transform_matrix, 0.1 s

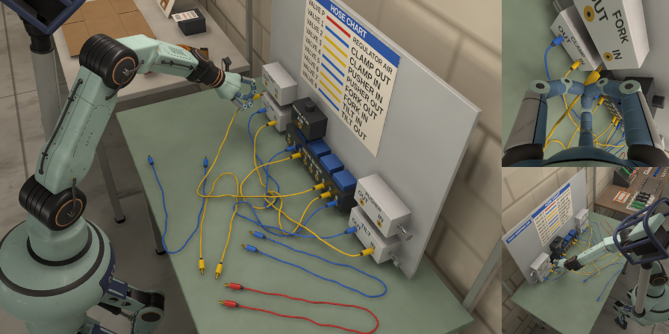R 465 479 166, 67 26 -70, 64 -68 36, 2, tips 0 -10 132, 6 3 129, -7 7 133. Base. Camera 447 -811 1105, 1 72 -70, 100 -2 0
matrix: 0.381 0.639 0.668 0.465 0.682 -0.682 0.264 0.479 0.624 0.355 -0.696 0.166; gripper: 0.002; thumb: 0.000 -0.010 0.132; index: 0.006 0.003 0.129; middle: -0.007 0.007 0.133
base: 0.000 0.000 0.000

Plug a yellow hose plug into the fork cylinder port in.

matrix: 0.399 0.612 0.683 0.484 0.668 -0.704 0.240 0.482 0.628 0.361 -0.690 0.156; gripper: 0.000; thumb: 0.000 -0.002 0.127; index: 0.001 0.001 0.126; middle: 0.002 -0.002 0.125
